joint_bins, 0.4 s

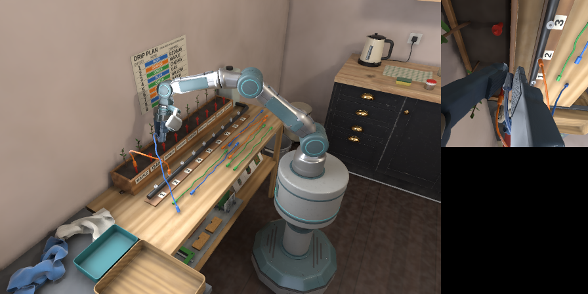R joints -6 43 60 15 68 -58, 740 139 198, 12 25 -96, -87 50 2, 12. Torso joints 92. Base. Camera 170 1177 1001, 21 -78 -60, -97 -25 -1

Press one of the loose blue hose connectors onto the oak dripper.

128 143 123 158 104 117 0 128 128 128 128
